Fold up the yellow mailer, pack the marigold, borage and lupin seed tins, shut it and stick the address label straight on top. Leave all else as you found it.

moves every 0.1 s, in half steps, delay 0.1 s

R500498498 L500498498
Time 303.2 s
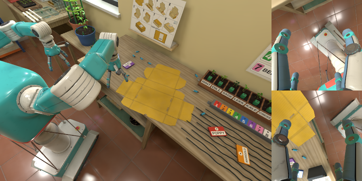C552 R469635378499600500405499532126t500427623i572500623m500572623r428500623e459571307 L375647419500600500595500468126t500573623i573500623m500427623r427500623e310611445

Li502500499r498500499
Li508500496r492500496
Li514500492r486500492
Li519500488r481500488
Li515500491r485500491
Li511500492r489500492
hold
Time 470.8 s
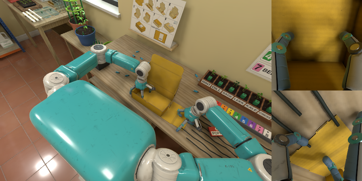C552 R572684342480597516423475559044t500469612i593500612m500526611r404500608e601623264 L508683390499600502514502401118t500566623i566500623m500434624r434500623e443629419

R492500504525498531500t500506501 Lt500498501r500500501
R490500504523498531500t500507501
R490504506521500529500t500508500 Lr501500501
R488504507517500523500t500510498
R484502509513498517500t500511497
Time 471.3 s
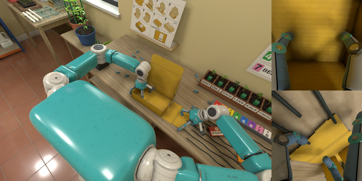C552 R573681341463588530430452554045t500468614i593500612m500526611r404500608e600623255 L508683390498600502515502401118t500566623i566500623m500434624r433500624e443629419

R479498513507498512500t500512496 Lr501500500
R479492513t500513496
R479480513t500513495 Li494500502
R477468515t500514495
R471460519t500515494 Lr503500501
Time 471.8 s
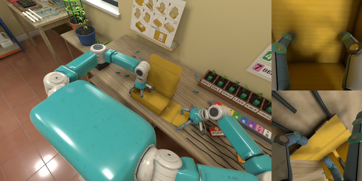C552 R571677343460586532432449552044t500469613i593500612m500526611r404500608e600622254 L507683390499600502514502401119t500566623i565500623m500434623r432500623e442629420

R467454524t500516494 Li495500502
R461452528 Lr504500501
R461454528 Lr504500501
R461450530t500501502e504488534 Li496500501m500500499r504500501
R458450534t500497503e504486540
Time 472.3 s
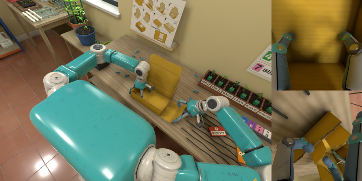C552 R563666348458585533433447551028t500484607i593500612m500526611r404500608e601620259 L507683390499600502514502401119t500566623i565500624m500434623r434500623e443629419

R454456536500500500500t500491503 Li496500501r503500501
R450464538t500491503
R448472542t500493502 Li497500501
R450480542
R465488528t500498500 Lm500500501
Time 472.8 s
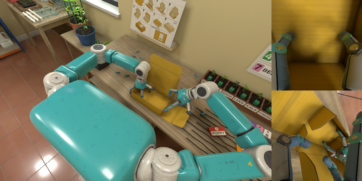C552 R549656359458585532433447552038t500474611i593500611m500526611r404500608e601619276 L507683390499600502515502401119t500566623i565500623m500434622r434500623e443629419

R483494513
R496498504 Li498500501
R500498498 Lt500498500
R512500491
R527502479 Lr502500501
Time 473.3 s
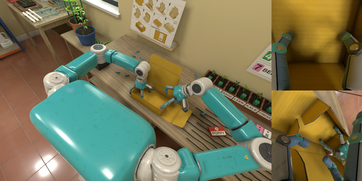C552 R547656361458585532433447551039t500473611i593500611m500526611r404500608e600619279 L507683390499600502514502401120t500566623i565500623m500433623r435500623e443629419

R548502462 Li498500501
R562498451
R569486445e498476424 Li499500501r501500502
R567474447 Lm500501501
R556472457 Lr502500501
